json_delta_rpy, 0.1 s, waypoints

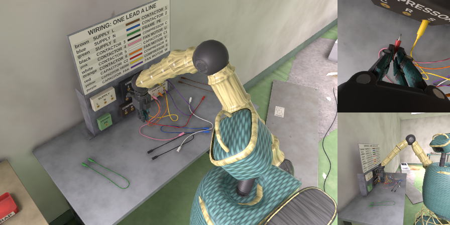R 732 -52 77, 3 1 -100, 9 -100 -1, 10. Base. Camera -189 483 1193, 55 -42 -72, -61 -79 0

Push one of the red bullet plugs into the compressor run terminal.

{"arm": {"position": {"x": 5.6, "y": 0.7, "z": 0.0}, "rotation": {"roll": -0.1, "pitch": -0.1, "yaw": -0.2}, "grip": 0.00}, "base": {"forward": 0.0, "left": 0.1, "turn_left": 0.0}}
